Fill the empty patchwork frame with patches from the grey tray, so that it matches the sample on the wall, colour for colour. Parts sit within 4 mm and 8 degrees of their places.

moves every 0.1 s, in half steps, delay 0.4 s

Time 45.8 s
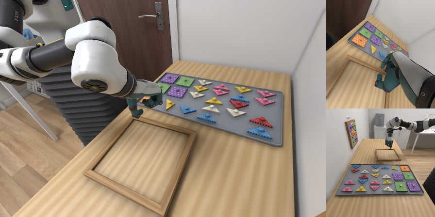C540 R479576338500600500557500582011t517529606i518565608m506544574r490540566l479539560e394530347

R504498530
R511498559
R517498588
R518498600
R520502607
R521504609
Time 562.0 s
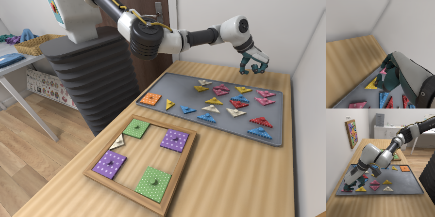C540 R586591401500600499600500494010t518529607i517565608m506543574r490540566l478539560e482535378

hold
R500498497500502500500
R501498476500508500500
R503496449500516500500
R504496425500526500500
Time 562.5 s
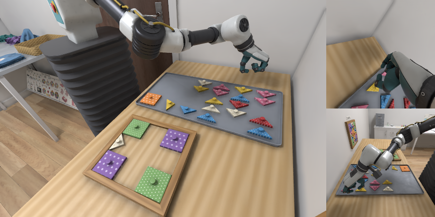C540 R586591402500600500600500495010t518529607i517565608m506543574r490540566l478539560e484536380

R507496411500532500500
R508504407500534500500
R508512409500532500500
R506524424499528499500
R504532445499520499500
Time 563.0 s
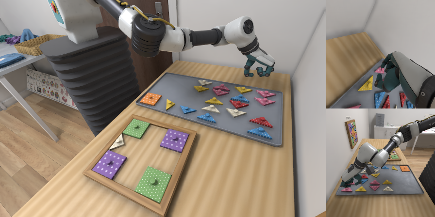C540 R588591391500600500598500481010t518529607i517565608m506543574r490540566l478539560e484533378

R500536469499512499500
R499530484
R496516496
hold
hold
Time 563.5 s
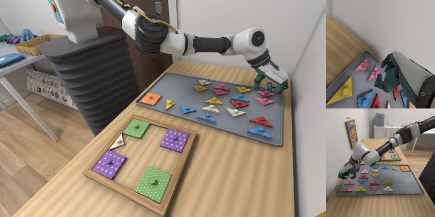C540 R590597372500600500591501459010t518529607i517565608m506543574r490540566l478539560e486534381

R497506503
R497518503
R497524503
R496518501
R496508501
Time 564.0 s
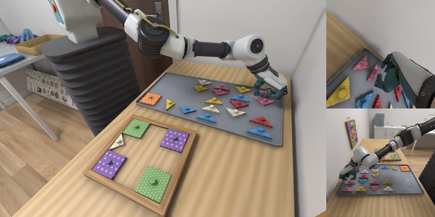C540 R590601371500600500591500458010t518529607i517565608m506543574r490540566l478539560e487537385

hold
R496496501
Rt500505500i501495500
hold
Ri501495500
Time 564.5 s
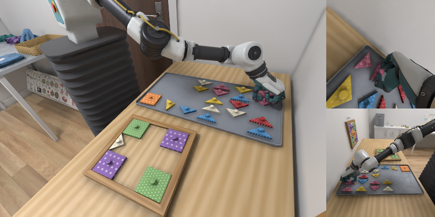C540 R590606371500600500591500458010t518529607i517565608m506543574r490540566l478539560e488540389

Rt500502500i500495500
Rt500498499i500499499
Rt500499499i500499499m500500499r500500498l501500498
R496492501t500502499i500498499m500500498
R497474500m500500497r500500497l500500497
R497454503r500501498
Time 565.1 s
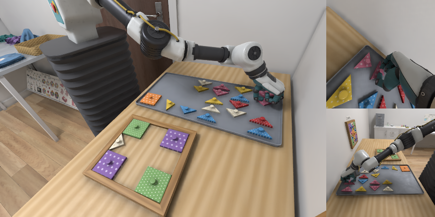C540 R590606371500600500591500458003t518533607i518559608m506543574r490540566l478539560e488540389

R493440516500496500500i500498499m500501498r500501498
R487438533500490500500
R479444561500480500500
R473456586501470501500
R466474605501464501500
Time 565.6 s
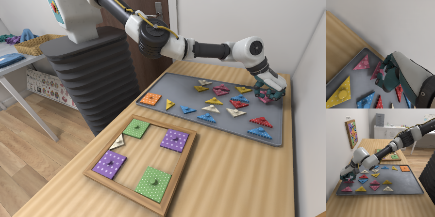C540 R590601371500600500591500458003t517533606i518559608m507543571r490541562l478539556e487538386

R467488609501462501500
R467496609501462501500
R467496609501462501500
R470496598500466500500
R475496585501470499500
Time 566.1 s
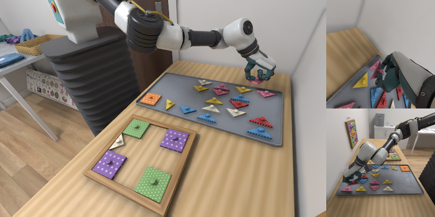C540 R584591390500600499598500479004t517533606i518559608m507544570r490541562l478539556e483528374

R480496565501478499500
R486496545501486501500
R492496525
hold
hold
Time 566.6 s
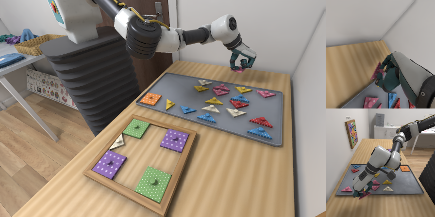C540 R578591414500600500600500509004t517533606i518559608m507544570r490541562l478539556e481533375

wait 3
B500500495
B500500487
B500500477
B500500467
B500500457
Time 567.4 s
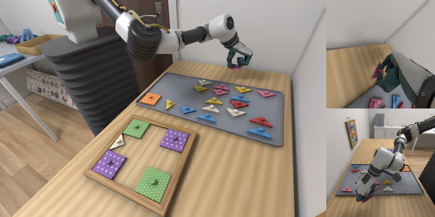C540 R576591418500600500599500513004t517533606i518559608m507544570r490541562l478539556e480536377

B500500448
B500500441
B500500434
B500501428
B501501423
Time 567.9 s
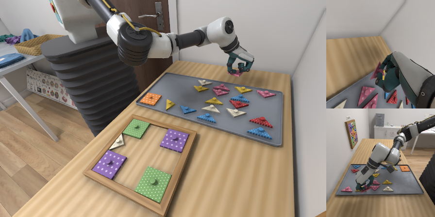C540 R572591402499600500600501503004t517533606i518559608m507544570r490541562l478539556e472536370

B501500420
B500500417
B500500414
B500500413
B500500417
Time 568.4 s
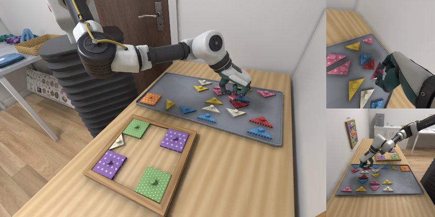C540 R553591363500600500598500479004t517533606i518559608m507544570r490541562l478539556e448536355

B500501417
B500501420
B500500424
B501500431
B501500439
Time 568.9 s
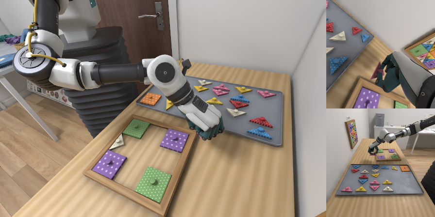C540 R517591322500600500587500451004t517533606i518559608m507544570r490541562l478539556e415536346

B500500446
B500500454
B500500463
B500500473
B500500482
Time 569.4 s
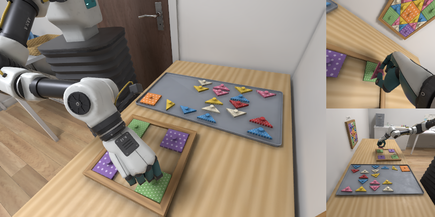C540 R477591297500600501572500430004t517533606i518559608m507544570r490541562l478539556e385536346

hold
hold
hold
R501496530500490500500 B500500500
R503496559500480500500
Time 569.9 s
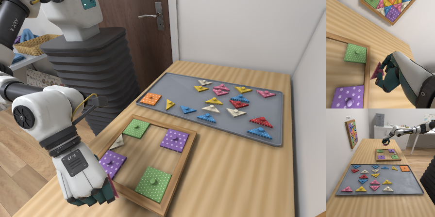C540 R456591288500600500563500422004t517533606i518559608m507544570r490541562l478539556e371536349

R506496585500470500500
R507496598500466500500
R508496605500464500500
R508498605500462500500
R507502603500462500500
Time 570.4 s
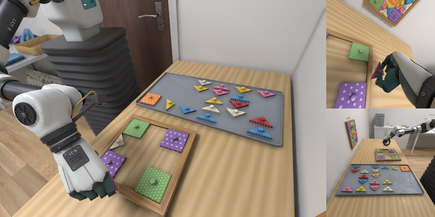C540 R456591293500600500567500426004t517533606i518559608m507544570r490541562l478539556e367533348

R508510602500462500500
R506520588503468500500
R507528572503476500500
R504534547500484500500
R504532527
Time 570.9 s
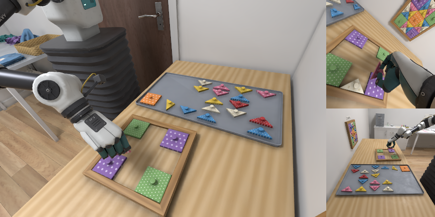C540 R458591318500600499587500450004t517533606i518559608m507544570r490541562l478539556e360522345

R503520511
hold
R500498503
hold
hold
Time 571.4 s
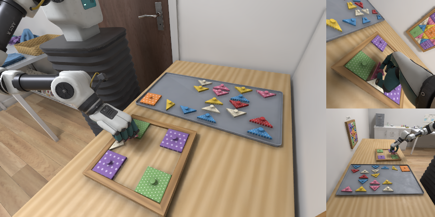C540 R459599334500600499595500468004t517533606i518559608m507544570r490541562l478539556e357539356

R500500500
R500506500500502500500
R500510500
R501512501
R500510503
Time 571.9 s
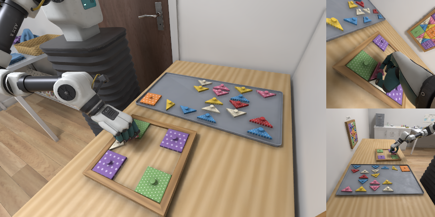C540 R459600334500600499595500468004t517533606i518559608m507544570r490541562l478539556e357541358

R499508504
R496504507
R496504507
hold
hold
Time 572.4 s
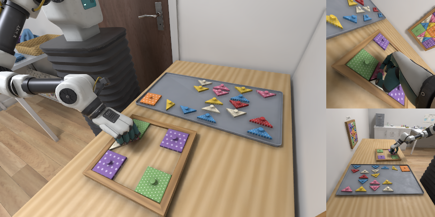C540 R459602334500600500594500467004t517533606i518559608m507544570r490541562l478539556e358544360

hold
hold
hold
R501498501
hold
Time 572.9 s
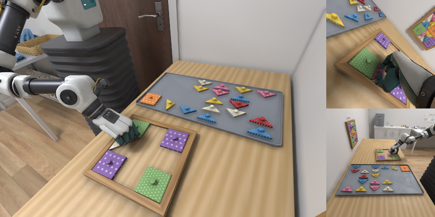C540 R458604335500600500594500467004t517533606i518559608m507544570r490541562l478539556e357545362

hold
R501498501
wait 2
Rt500501500i500499500
Rt500501500i500500501
Rt500498500i500502500
Rt500495501i499505500
R501498501t500495501
Rt500498500
hold
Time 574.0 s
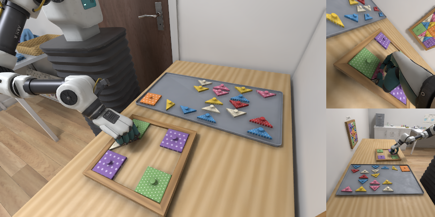C540 R458604335500600500594500467004t517533607i518559608m507544570r490541562l478539556e357545362

Rt500500499
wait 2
R501486501i500501499
R500468500
R510452504i500501500m500500501r500500501l500500501
R525448508500502500500m500500503r500500502l500500502
R548454514500506500500m500500503
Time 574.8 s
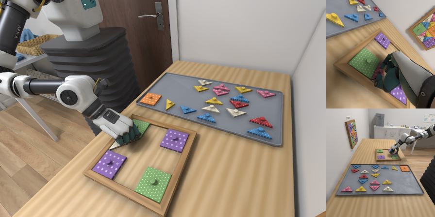C540 R458604335500600500594500467010t517529606i518564608m507544570r490541562l478539556e358545362

R568466520500510500500m500500503r500500502l501500502
R583476527500512500500r500500502
R595486530500514500500
R602492531500514500500
R603496533500514500500r500499501
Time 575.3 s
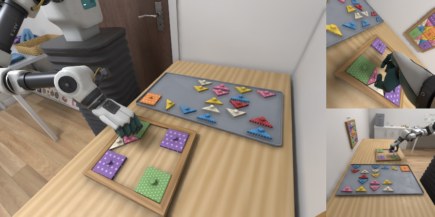C540 R463594336500600499594500465011t517529606i518565608m507544572r490541563l478539558e360543358

R603498533499516501500
R602498531499516501500
R602498531499514501500
R599496531499514499500
R600498533499516499500
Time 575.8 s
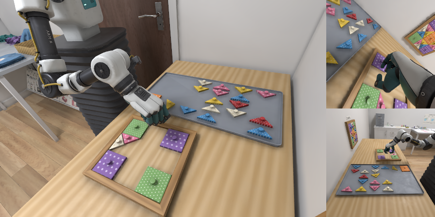C540 R486591343501600500589500454011t517529606i518565608m507544574r490541566l479539559e395568383

R599504531499516499500
R593514528499514499500
R578526524499510499500
R558534518499508499500
R533536510
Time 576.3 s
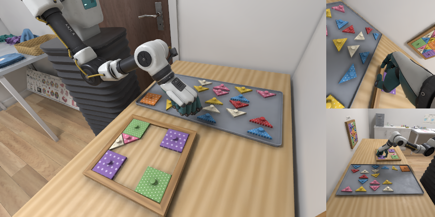C540 R512591350500600501582501443011t517529606i518565608m507544574r490540566l479539559e426566400

R514530506
R503518503
hold
hold
hold
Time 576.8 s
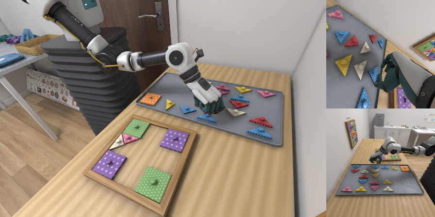C540 R531598355500600500577500436011t517529606i518565608m507544574r490540566l479539559e440559406

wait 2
R497496503
R496496501
hold
R499496501
hold
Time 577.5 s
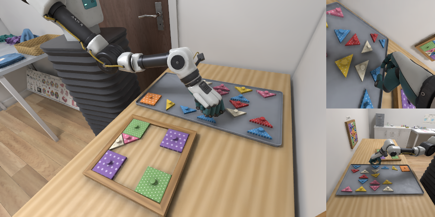C540 R531601356500600500577500436011t517529606i518565608m507544574r490540566l479539559e440559406

hold
R499508504
R500520506
R499526507
R499518504
R499510501
hold
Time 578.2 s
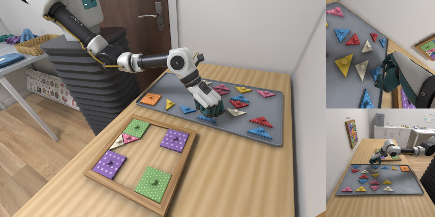C540 R531602356500600500577500436011t517529606i518565608m507544574r490540566l479539559e440559406

hold
Rt500505500i500495500
hold
Ri501495500
Rt500502500i501495500
Rt500497500i500499500
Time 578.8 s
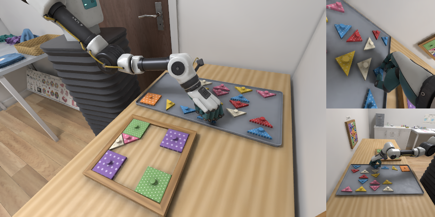C540 R531606356500600500577500436011t517529606i518565608m507544574r490540566l479539559e440559406

Rt500499499i500499499m500500499r500501498l500500499
R499494504m500500497r500500497l500500498
R499476504t500502499i500498499r500500497
R496456501m500500497r500501498l500500498
R484440496r500501498
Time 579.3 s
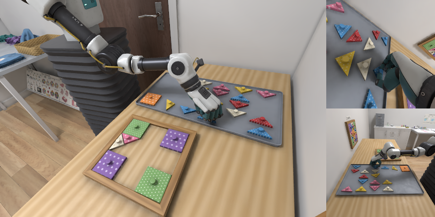C540 R531606356500600500577500436006t517531606i518559608m507544574r490540566l479539559e440559406

R467438487t500501500
R439446476i500498499l501501499
R414458465501498501500
R397476459501496501500
R394486456
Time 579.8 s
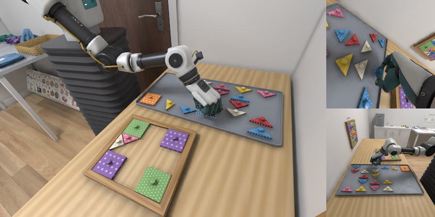C540 R529598355500600500577499436004t517532606i518559608m507544570r490541562l478539556e439559406

R394496456499498501500
R393496455499498501500
R391498456
R394496456501496501500
R394498456
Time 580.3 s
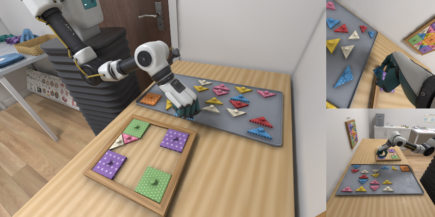C540 R507591346500600500578500438004t517533606i518559607m507544570r490541562l479540556e423567398

R394496456500498500500
R398500460500498500500
R404502460
R414514465500498500500
R425526470500498500500
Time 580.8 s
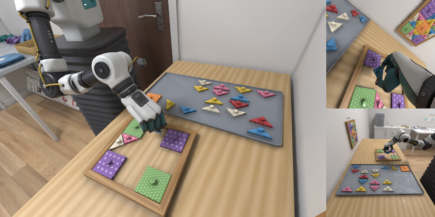C540 R480591334500600500580500439004t517533606i518559607m507544570r490541562l479540556e393567380

R446534480
R469534489
R487524496
R496510499
hold
